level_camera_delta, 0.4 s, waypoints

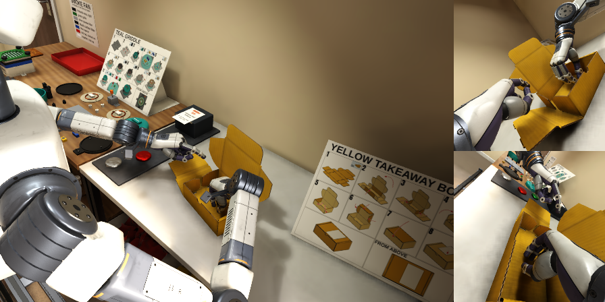R 17 746 735, -5 99 9, -43 -10 90, 11, tips 15 32 124, 21 59 125, 4 58 125, -12 55 122, -27 58 109. L -86 694 880, 60 80 -1, -80 60 1, 0, tips 33 -78 94, 28 -110 121, 6 -40 64, -10 -38 59, -22 -38 54. Base. Camera 1575, 4 59 81, 100 -6 0

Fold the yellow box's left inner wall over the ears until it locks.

R501519500500500500492t500500500i500493500m500493500r500496500l500495500 L516508522500497494500t499500500i500500500m500500500r500500500l500500500 B500500500
